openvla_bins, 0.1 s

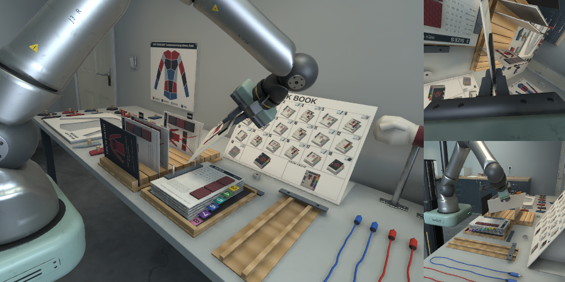R 48 -54 639, -58 39 72, -67 -72 -16, 6. Camera 349, 8 -94 -33

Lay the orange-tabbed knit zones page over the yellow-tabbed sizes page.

124 141 118 131 133 154 0
